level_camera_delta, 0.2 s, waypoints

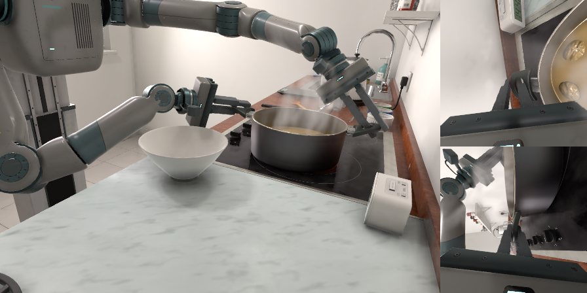R 81 214 828, 88 16 44, -24 96 12, 12. L 391 211 658, 54 71 -45, -64 70 33, 19. Camera 311, 2 38 92, 100 -4 0

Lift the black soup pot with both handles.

R499485500501500503489 L500483498499499501481
